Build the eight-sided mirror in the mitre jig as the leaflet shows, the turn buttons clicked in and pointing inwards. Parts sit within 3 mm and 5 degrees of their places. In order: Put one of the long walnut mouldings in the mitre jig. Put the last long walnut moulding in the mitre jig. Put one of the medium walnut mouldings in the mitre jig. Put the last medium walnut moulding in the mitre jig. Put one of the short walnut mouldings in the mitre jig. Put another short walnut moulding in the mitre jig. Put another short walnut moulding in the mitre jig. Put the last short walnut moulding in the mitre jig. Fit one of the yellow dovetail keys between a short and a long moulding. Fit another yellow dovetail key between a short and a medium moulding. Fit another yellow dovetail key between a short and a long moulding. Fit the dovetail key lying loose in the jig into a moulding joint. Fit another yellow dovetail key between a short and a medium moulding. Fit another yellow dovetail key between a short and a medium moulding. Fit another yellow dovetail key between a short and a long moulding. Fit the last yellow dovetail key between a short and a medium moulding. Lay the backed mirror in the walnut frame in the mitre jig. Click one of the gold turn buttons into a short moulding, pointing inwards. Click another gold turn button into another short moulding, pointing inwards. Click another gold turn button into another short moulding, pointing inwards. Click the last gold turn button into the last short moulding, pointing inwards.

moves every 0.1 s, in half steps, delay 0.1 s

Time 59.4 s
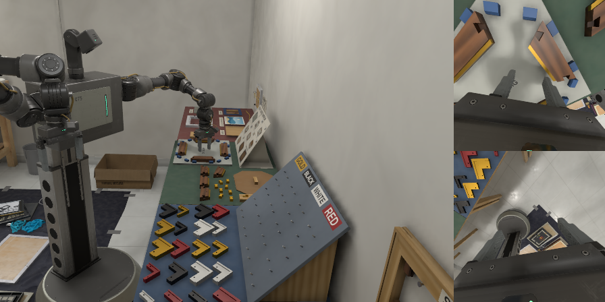C521 R378619512500600500448500415110e315543510 L477695740500600500419500441056e433601775

L507500377500550500500
L507500377500550500500e576508434
L507500377500550500500
L507502390498544500500
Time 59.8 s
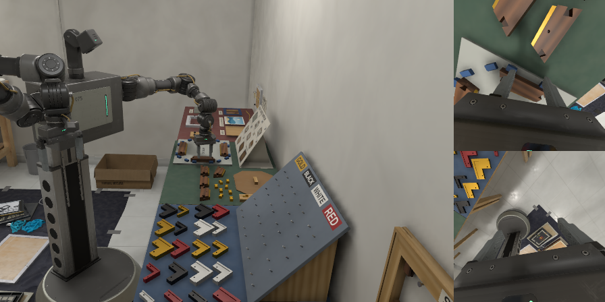C521 R378619513500600500448500415110e315543510 L479695714500600500403500475056e449603762

L504506405498538500500
L503512434500526500500
L500516464500514500500
L498514486500506500500
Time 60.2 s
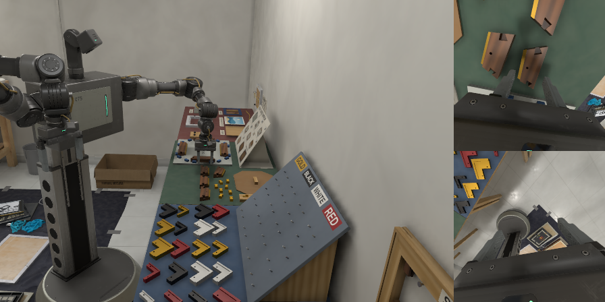C521 R378619512500600500448500415110e315543510 L480698699500600500400500495056e457606751

hold
hold
hold
hold
hold
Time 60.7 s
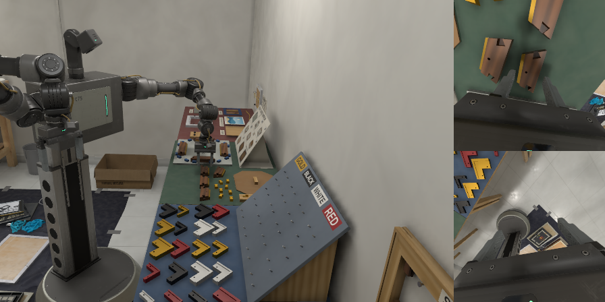C521 R378619512500600500448500415110e315543510 L480699699500600500400500496056e458606750

hold
L498498502
hold
L500498502
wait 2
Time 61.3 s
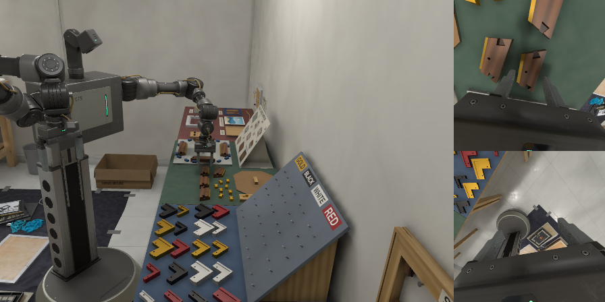C521 R378619512500600500448500415110e315543510 L480698699500600500400500496056e458606750

L498510500
L500522500
L500536500
L500544500
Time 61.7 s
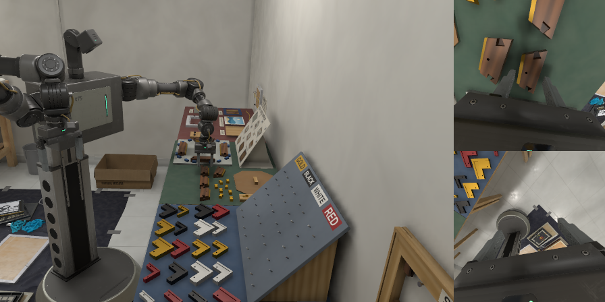C521 R378619512500600500448500415110e315543510 L480701699500600500400500496056e458608749

L500538502
L498526502
L498512500498500500500
hold
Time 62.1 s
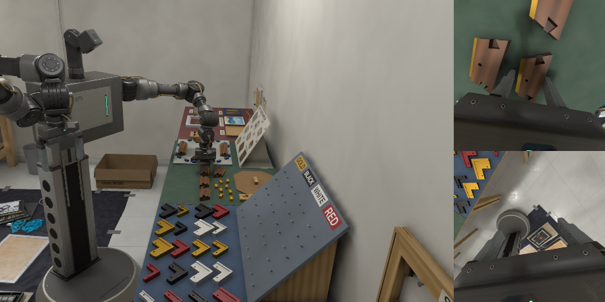C521 R378619512500600500448500415110e315543510 L480708699500600500400500496056e459610748

hold
L498500502500500500484
hold
hold
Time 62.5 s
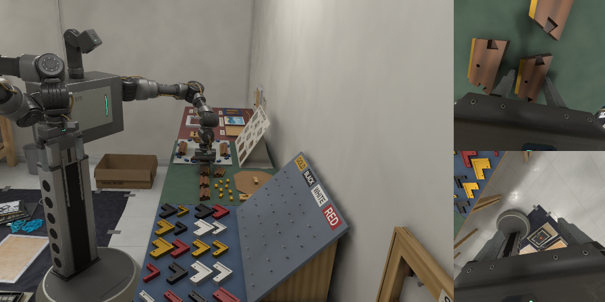C521 R378619512500600500448500415110e315543510 L480708699500600500400500496054e458610748

hold
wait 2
L498498500500500500492
L498492500
L498482500
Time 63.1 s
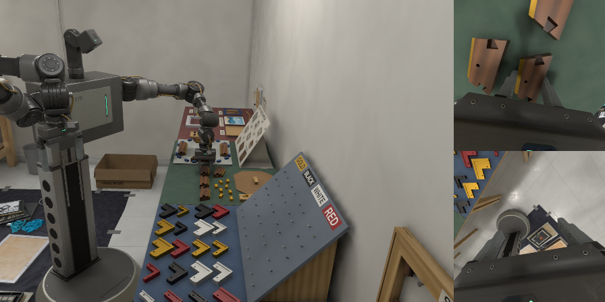C521 R378619512500600500448500415110e315543510 L480708699500600500400500496046e458610748

L498468502
L495456507500496500500
L477450531500484500500
L457452560500468500500
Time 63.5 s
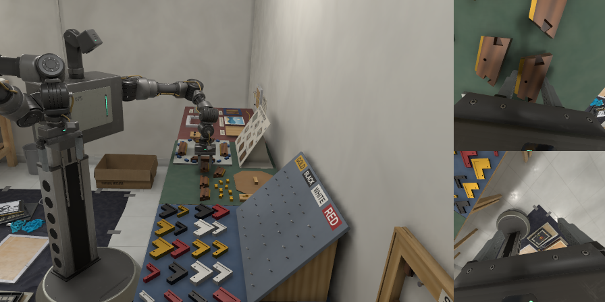C521 R378619512500600500448500415110e315543510 L478700701500600500400500491046e456607753

L437468587500454500500
L423486605500444500500
L419498610500440500500
L419500608500440502500
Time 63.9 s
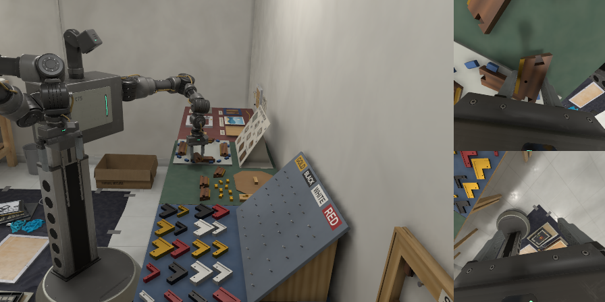C521 R378619513500600500448500415110e315543510 L463695721501600500411500454046e438603771

L429504595500448500500
Re502500500 L442508579500456500500e416488551
L458514554500470500500
L479516529500484500500
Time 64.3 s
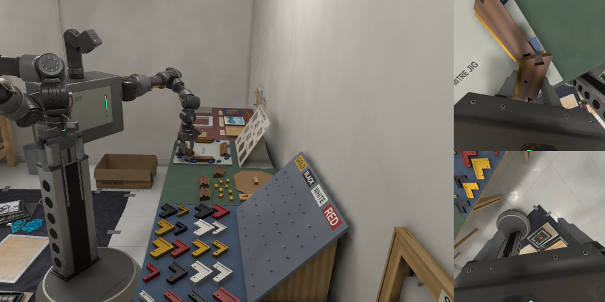C521 R378619513500600500448500415110e315543510 L451697738501600500430500428046e420599783

L489512514
hold
hold
hold
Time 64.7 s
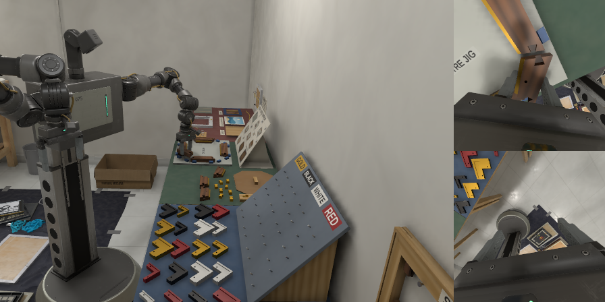C521 R378619512500600500448500415110e315543510 L450698739500600500432500427046e419599783

hold
hold
L500502500
L500506500
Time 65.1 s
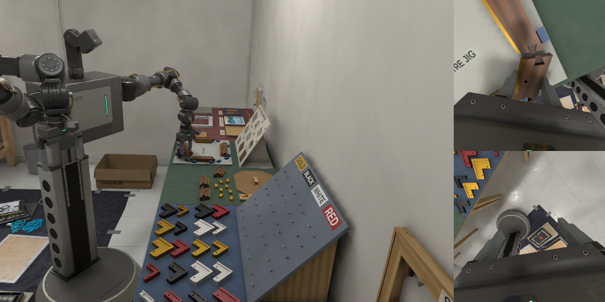C521 R378619513500600500448500415110e315543510 L450698739500600500432500427046e420599783

L500508500
L500510502
L499510504
L501510504
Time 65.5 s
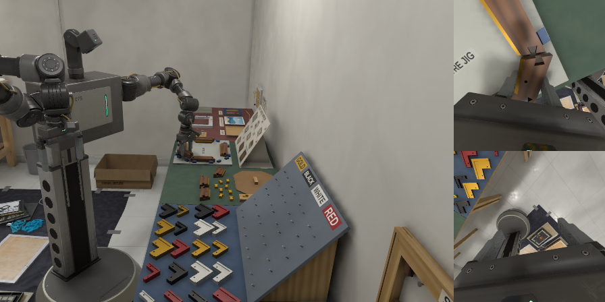C521 R378619512500600500448500415110e315543510 L450700739500600500432500427046e420599783

L503508505
L503508507
L501510506
L499512504
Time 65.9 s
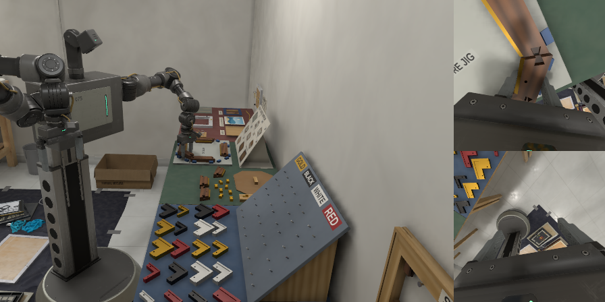C521 R378619512500600500448500415110e315543510 L451702740500600500432500427046e421600783

L500510502
L500510500
L498510500
L498510500
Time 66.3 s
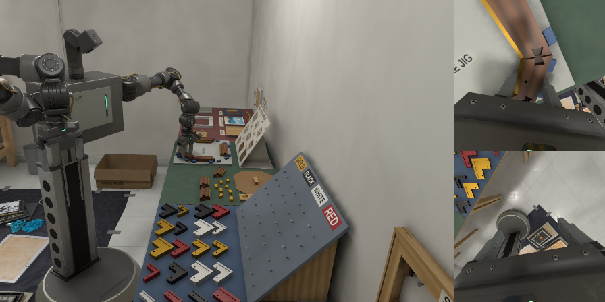C521 R378619512500600500448500415110e315543510 L451705741500600500432500427046e422600782

L498508502
hold
L498502502
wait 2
L498502500500500500510
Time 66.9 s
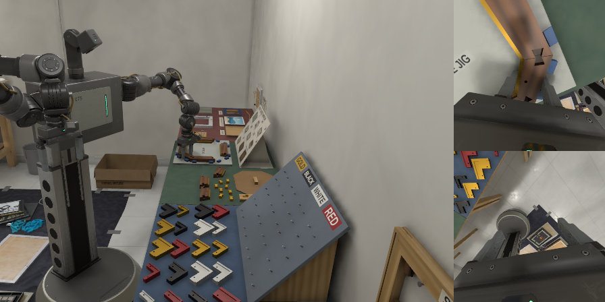C521 R378619512500600500448500415110e315543510 L451705741500600500432500427046e423600782

hold
hold
hold
L500496502
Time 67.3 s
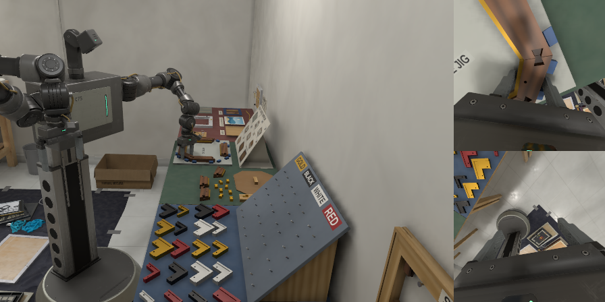C521 R378619512500600500448500415110e315543510 L451706740500600500432500427056e423600782

L500490502
L498478500
L498464498
L506460479500504500500
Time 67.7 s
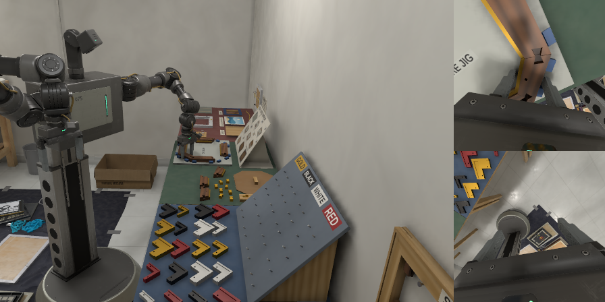C521 R378619513500600500448500415110e315543510 L451701740500600500432500427056e421599783

L516464440500514500500
L529474403500522500500
L536488380500526500500
L538496373500528500500
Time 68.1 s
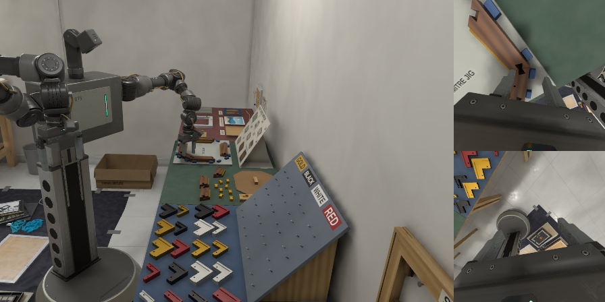C521 R378619513500600500448500415110e315543510 L457695722500600500423500437056e435602774

L536500372500528500500e613518395
L536500372500528500500
L536500370500528500500
L536500370500528500500e585494370
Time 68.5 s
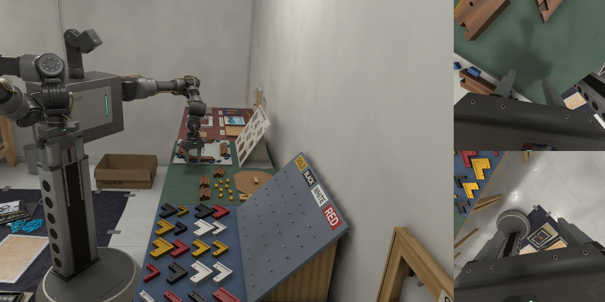C521 R378619513500600500448500415110e315543510 L465696695500600500411500454056e457605751

L536500370500528500500e573484368
L538498373500528500500e559482368
L536500370500528500500e547490364
L538498371498528498500e537492364
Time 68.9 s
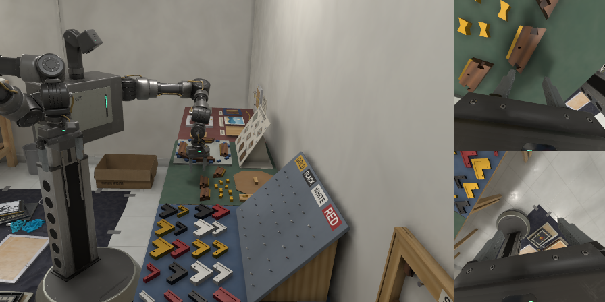C521 R378619512500600500448500415110e315543510 L474695668500600501404500473056e471602723

L536500370498528500500
L535500376498528500500
L530506394500524500500
L524510419500518498500
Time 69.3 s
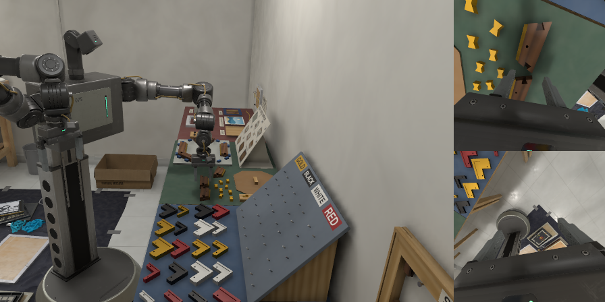C521 R378619512500600500448500415110e315543510 L481696642499600500400499492056e474602697

L515514450498512498500
L506514477
L501508494
hold
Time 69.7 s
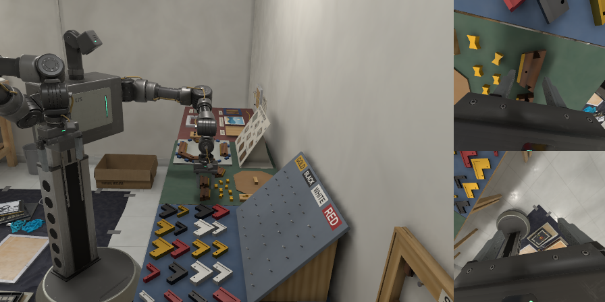C521 R378619512500600500448500415110e315543510 L484698635500600500400500498056e474604689

L498500502500500500500
hold
hold
L500510502
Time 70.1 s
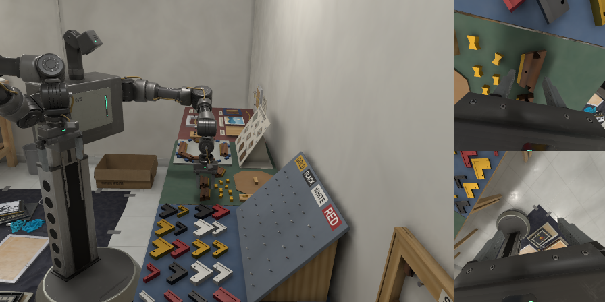C521 R378619512500600500448500415110e315543510 L484698635500600500400500498056e474604689

L500522502
L500536502
L500542500
L500536500
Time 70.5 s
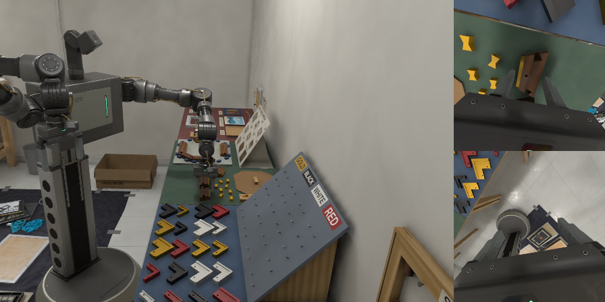C521 R378619512500600500448500415110e315543510 L484705635500600500400500498056e473608688

L498524502
L498512502
hold
hold
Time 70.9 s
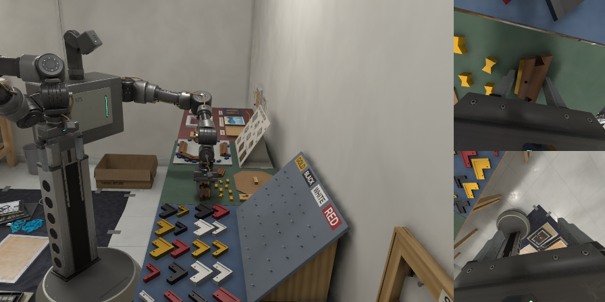C521 R378619512500600500448500415110e315543510 L484709635500600500400500498056e473610687

hold
L500498502500500500484
hold
L498500502
hold
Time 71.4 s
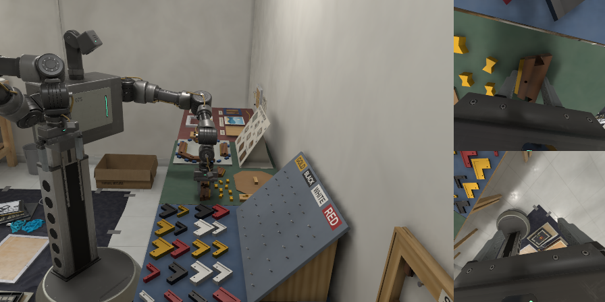C521 R378619512500600500448500415110e315543510 L484708635500600500400500498046e473610688

L498496500
L498488500500500500492
L500476500
L500462502
L500452522500488500500
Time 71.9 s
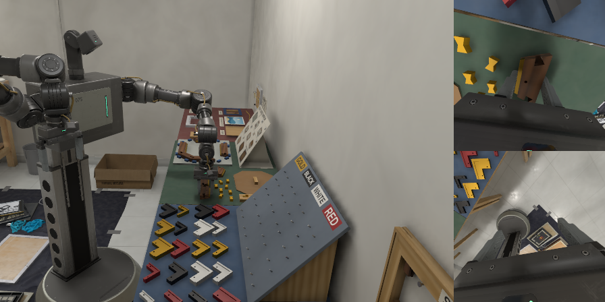C521 R378619512500600500448500415110e315543510 L484704635500600500400500498046e473607688

L505448556500466500500
L513458593500442500500
L516478618500426500500e495488611
L518494631500418500500e489498616
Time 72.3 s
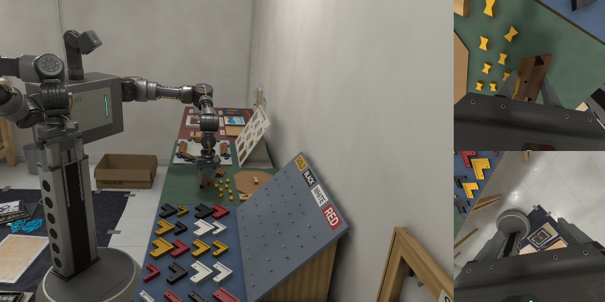C521 R378619512500600500448500415110e315543510 L486695652500600500408500461046e474603706

L518498635500414500500e480502618
L518500635500414500500e472504615
L518500635500414500500e465498610
L518500635500414500500e463500599
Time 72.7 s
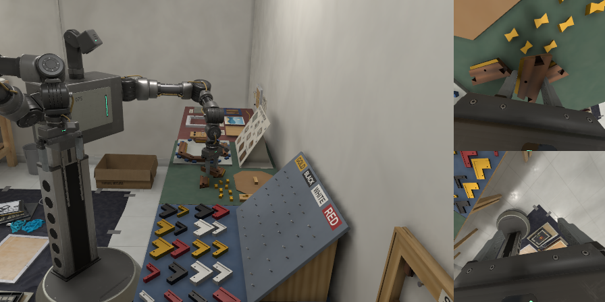C521 R378619512500600500448500415110e315543510 L490695680500600500449500414046e468603732

L518500633500414500500
L518500635500414500500
L518498635500416500500
L518500633502416500500
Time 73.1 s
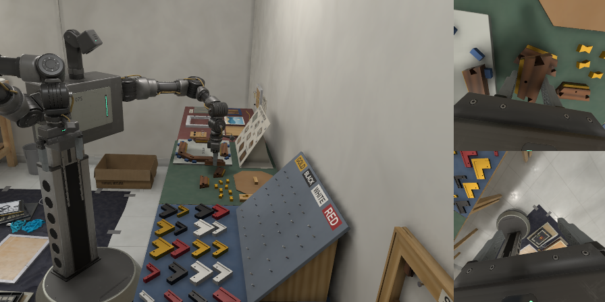C521 R378619513500600500448500415110e315543510 L494695708500600499509499400046e457603751

L518500633502416500500
L518502623500422500500
L514506610500430500500
L510510583502446498500
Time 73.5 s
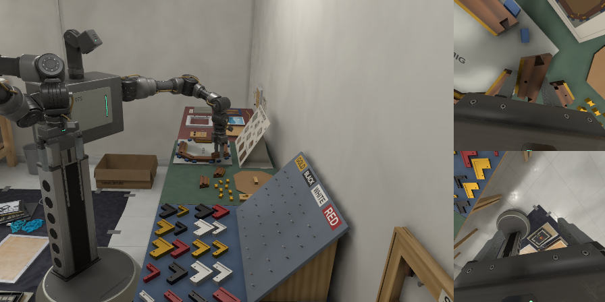C521 R378619513500600500448500415110e315543510 L498696734499600499562500422046e449604762

L508514550502468498500
L502514523500486500500
L499508506500496500500
hold
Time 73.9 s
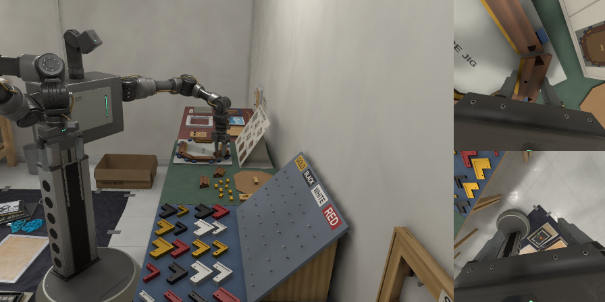C521 R378619512500600500448500415110e315543510 L499699741500600500574500432046e448604763

L498500500
hold
hold
L498502500
L498506500
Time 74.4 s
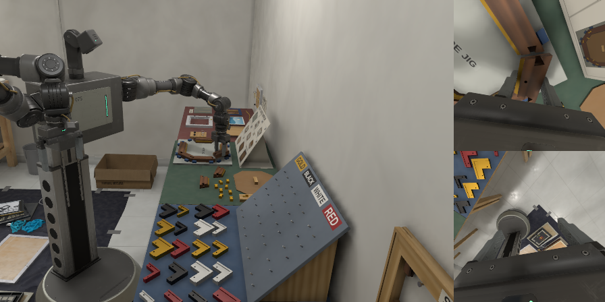C521 R378619512500600500448500415110e315543510 L499699741500600500573500432046e448604763

L498508502
L495508503
L495508503
L493508505
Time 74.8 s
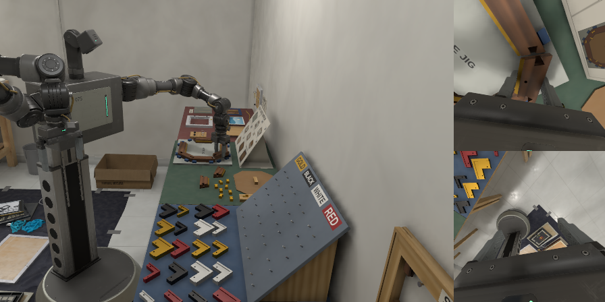C521 R378619513500600500448500415110e315543510 L499701742500600500573500432046e448605763

L493510505
L493510505
L495510503
L498510502
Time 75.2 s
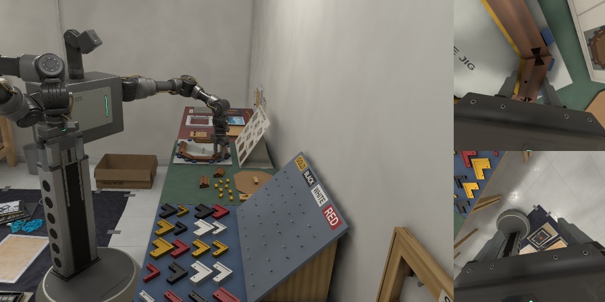C521 R378619512500600500448500415110e315543510 L498703742500600500573500432046e447606763

L498510502
L498510500
L498510500
L498508500
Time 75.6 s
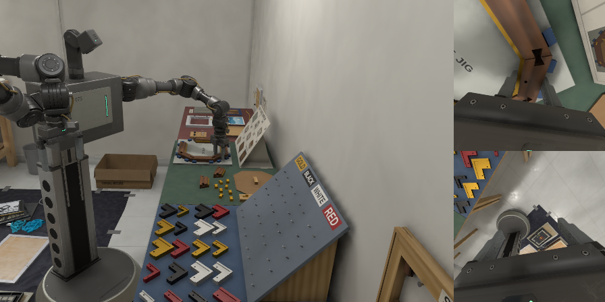C521 R378619513500600500448500415110e315543510 L498705742500600500573500432046e448606763

hold
hold
L500502502500500500510
hold
hold
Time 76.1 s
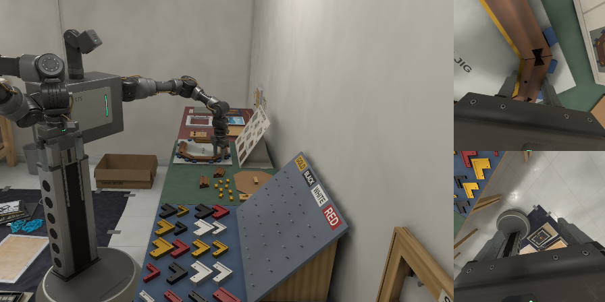C521 R378619512500600500448500415110e315543510 L498706742500600500573500432056e448607763

hold
L498496500
L498490500
L498480502
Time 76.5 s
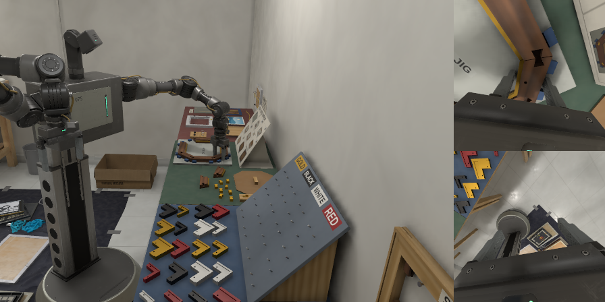C521 R378619512500600500448500415110e315543510 L498705742500600500573500432056e448606763

L498468502
L499462484500494500500
L500462453500484500500e515486486
L501470421500472500500e529490470
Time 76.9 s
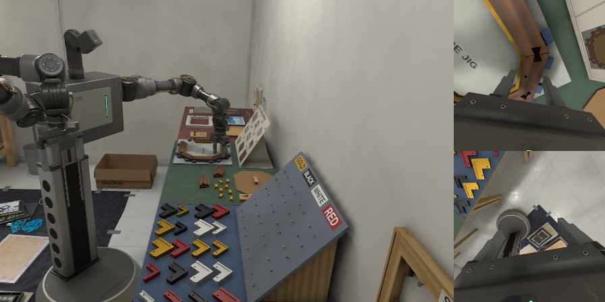C521 R378619513500600500448500415110e315543510 L498699740500600500575500434056e448604763

L504482393500462500500e543498452
L504494379500458500500
L505500375500458500500
L503504385500460500500
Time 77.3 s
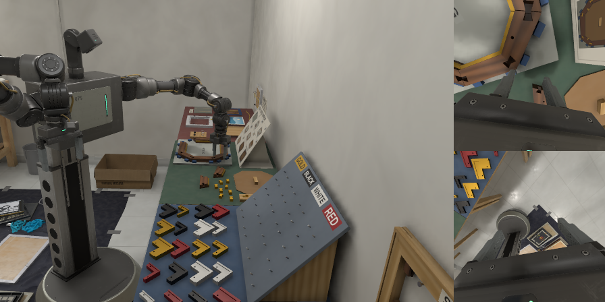C521 R378619512500600500448500415110e315543510 L499695717500600500590500457056e457604752

L501506399500464500500
L501508425500472500500
L499514455498484500500
L499514480498492500500
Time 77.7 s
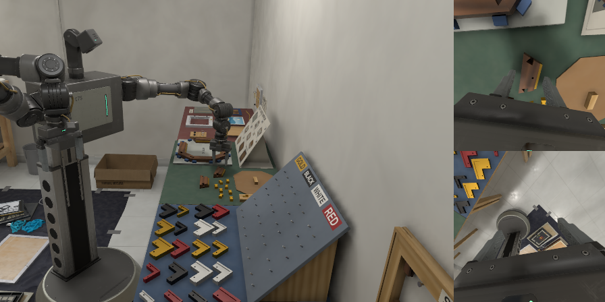C521 R378619512500600500448500415110e315543510 L500697698500600501598500479056e463607741

L499508494
L498502500
hold
hold
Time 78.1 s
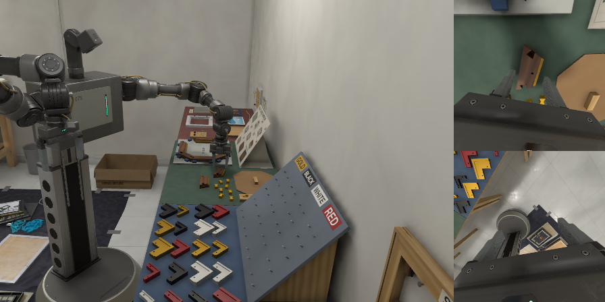C521 R378619513500600500448500415110e315543510 L500698697500600500598500481056e463608740

L500508502
L500520502
L500536502
L500544502
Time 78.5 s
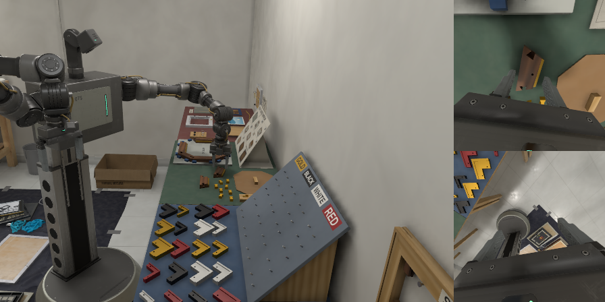C521 R378619512500600500448500415110e315543510 L500701697500600500598500481056e464610739

L498536502
L498524500500500500500e506506487
L498512500
hold
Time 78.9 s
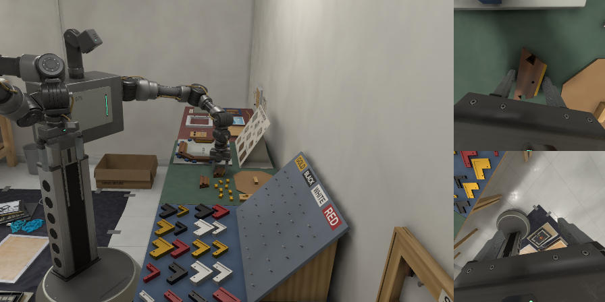C521 R378619513500600500448500415110e315543510 L500708697500600500598500481056e464612738

hold
hold
L500500502500500500484
hold
hold
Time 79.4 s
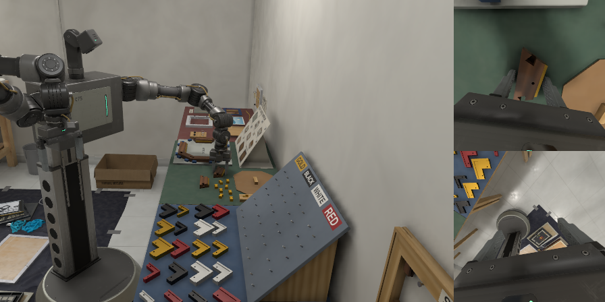C521 R378619512500600500448500415110e315543510 L500708697500600500598500481047e464612738

hold
L498494500
L498488500500500500492
L498476500
